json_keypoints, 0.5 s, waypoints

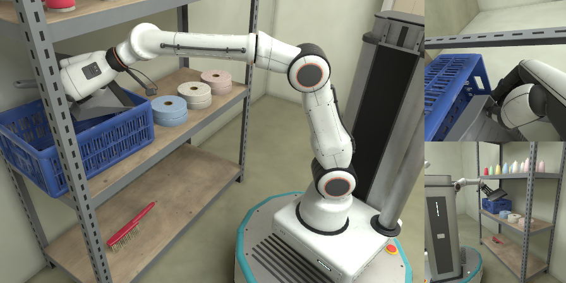R 609 -542 838, 15 -72 -67, 99 15 6, 0, tips 22 56 176, 31 75 178, 7 74 177, -17 73 172, -39 73 155. Camera 852 365 1294, -54 -63 -56, -77 64 2
{"arm": {"points": [590.2, -455.4, 918.7, 598.9, -543.7, 837.2, 618.6, -540.6, 838.4], "thumb": [22.1, 56.2, 176.0], "index": [30.6, 75.1, 178.1], "middle": [6.6, 74.4, 176.8], "ring": [-17.4, 73.1, 172.0], "little": [-39.3, 73.3, 155.2]}}

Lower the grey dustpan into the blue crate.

{"arm": {"points": [612.2, -489.4, 854.2, 610.6, -559.6, 756.3, 630.6, -558.1, 757.0], "thumb": [23.5, 87.8, 162.0], "index": [28.8, 59.3, 171.7], "middle": [6.8, 67.7, 173.5], "ring": [-17.4, 70.1, 171.0], "little": [-39.3, 74.1, 155.2]}}
